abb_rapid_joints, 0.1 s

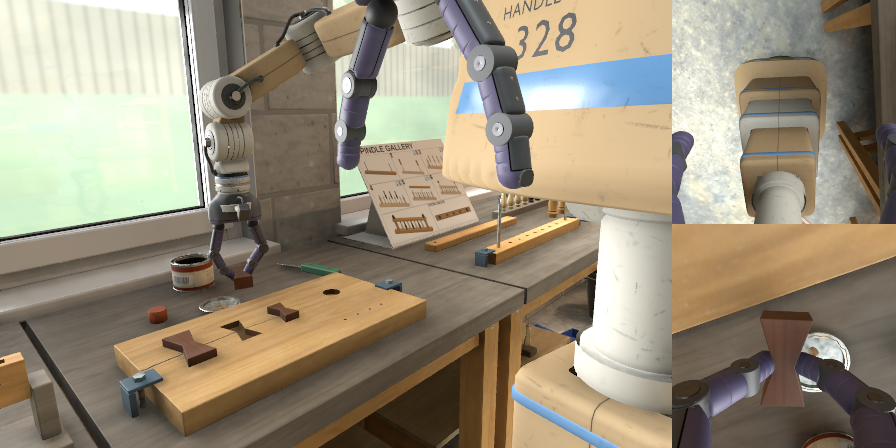R joints 65 94 -94 97 -60 -2 104, 205 -593 75, 0 -1 -100, 98 -19 0, 9, tips 0 -13 145, 0 13 146. L joints 121 -13 -90 90 -82 29 -75, 283 -27 315, 0 0 -100, 0 -100 0, 126, tips 0 75 146, 0 -74 147. Torso joints 533. Base. Camera 480 198 338, -51 -83 -22, -85 53 -4
T_ROB_R: MoveAbsJ [65.3,94.2,-93.9,97.4,-60.4,-2.5,103.6], vmax, fine, tool0;
T_ROB_R: g_MoveTo 9.3;
T_ROB_R: Set_thumb [0.0,-13.0,145.0];
T_ROB_R: Set_index [0.0,12.9,145.8];
T_ROB_L: MoveAbsJ [120.5,-13.5,-90.2,90.0,-82.2,28.8,-74.6], vmax, fine, tool0;
T_ROB_L: g_MoveTo 126.1;
T_ROB_L: Set_thumb [0.0,74.6,146.0];
T_ROB_L: Set_index [0.0,-74.0,146.6];
Set_torso [533.0];
Set_base [0.0,0.0,0.0];

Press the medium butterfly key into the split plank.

T_ROB_R: MoveAbsJ [66.0,90.1,-91.1,105.2,-64.7,-6.5,107.1], vmax, fine, tool0;
T_ROB_R: g_MoveTo 0.0;
T_ROB_R: Set_thumb [0.0,6.3,135.1];
T_ROB_R: Set_index [0.0,-16.1,129.7];
T_ROB_L: MoveAbsJ [120.5,-13.4,-90.2,90.1,-82.2,28.8,-74.5], vmax, fine, tool0;
Set_base [-0.1,0.1,0.0];
